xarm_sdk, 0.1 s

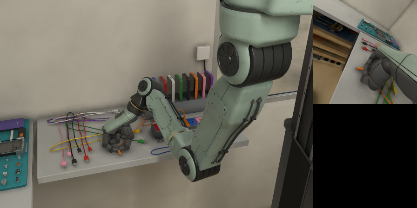R 405 -400 846, 0 12 -99, 100 5 0, 0, tips 22 49 127, 26 60 129, 8 52 80, -13 49 71. Camera 285 672 1612, -2 -88 -47, -100 2 -1
arm.set_servo_cartesian([404.5, -400.3, 845.8, 179.9, -6.9, 93.1])
arm.set_gripper_position(0)
arm.move_thumb(22.4, 48.6, 127.5)
arm.move_index(25.8, 60.1, 128.8)
arm.move_middle(7.9, 52.5, 80.1)
arm.move_ring(-13.4, 49.2, 71.4)

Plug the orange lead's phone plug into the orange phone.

arm.set_servo_cartesian([404.7, -400.5, 844.7, 179.9, -6.9, 93.1])
arm.move_thumb(27.7, 75.8, 108.1)
arm.move_index(32.3, 35.8, 109.0)
arm.move_middle(7.9, 52.5, 77.1)
arm.move_ring(-13.5, 50.2, 68.4)
